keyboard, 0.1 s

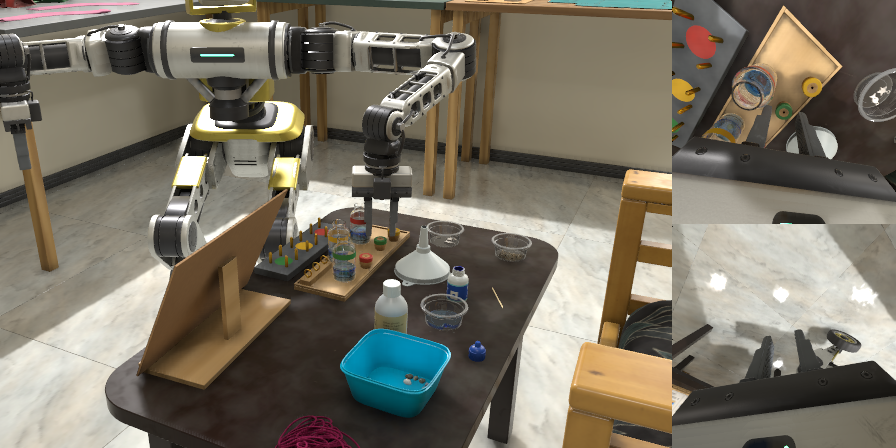R -613 413 1292, -1 100 0, -45 0 90, 30. L 82 535 1224, 0 100 0, 100 0 -4, 34. Base. Camera 586, 0 39 92, 100 1 0

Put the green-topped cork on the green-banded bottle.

L> f5
